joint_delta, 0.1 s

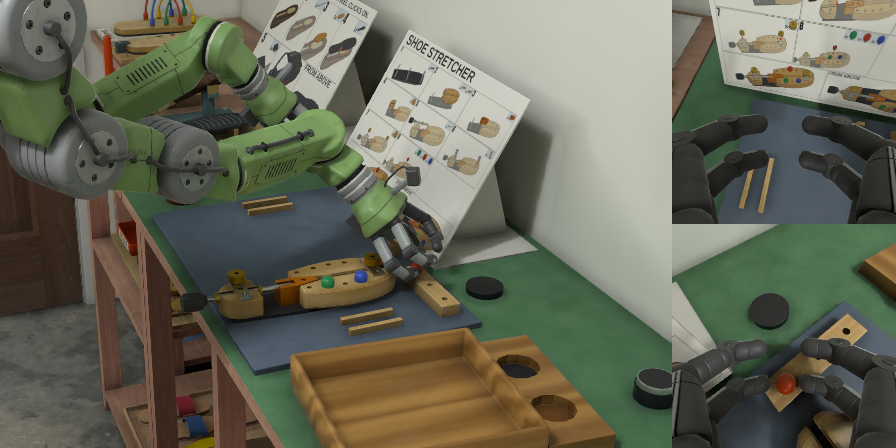R joints -28 19 37 29 112 84 -36, 673 -72 43, 54 -45 -71, -64 -77 0, 27, tips 18 -22 131, 18 22 131, -18 21 130, -18 -21 130. L joints 4 -23 62 73 153 83 -109, 610 247 139, 66 9 -75, 15 -99 1, 28, tips 18 22 130, 18 -21 130, -18 -22 131, -18 22 131. Torso joints 743. Base. Camera -99 -1367 816, 39 82 -43, 91 -42 2

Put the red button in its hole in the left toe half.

R500502496498501497502499t500500500i500500500m500500500r500499500 L500501500499500500500501t500500500i500500500m500500500r500500500 B500500500
